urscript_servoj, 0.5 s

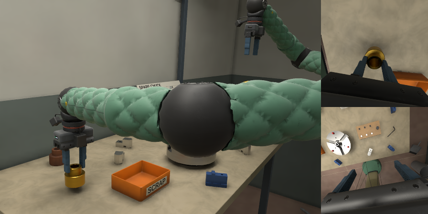R joints 99 50 -64 118 -69 115 -106, 607 -209 461, 0 0 -100, 0 -100 0, 110. L joints 87 59 -94 78 89 -83 12, 874 565 81, 0 0 -100, -12 -99 0, 42. Torso joints 676. Base. Camera 208 1048 451, 57 -80 -21, -81 -59 5
servoj([1.7215, 0.8646, -1.1140, 2.0571, -1.1959, 2.0136, -1.8416]) # right
rq_move(0) # right
servoj([1.5202, 1.0299, -1.6367, 1.3589, 1.5612, -1.4498, 0.2128]) # left
rq_move(158) # left
set_torso([0.676])
set_base([0.000, 0.000, 0.0000])

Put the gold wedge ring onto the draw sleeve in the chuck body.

servoj([1.7185, 0.8651, -1.1156, 2.0584, -1.1991, 2.0113, -1.8424]) # right
servoj([1.5472, 1.0337, -1.6241, 1.3635, 1.5671, -1.4856, 0.2123]) # left
rq_move(182) # left
set_torso([0.678])
set_base([0.000, 0.000, 0.0003])
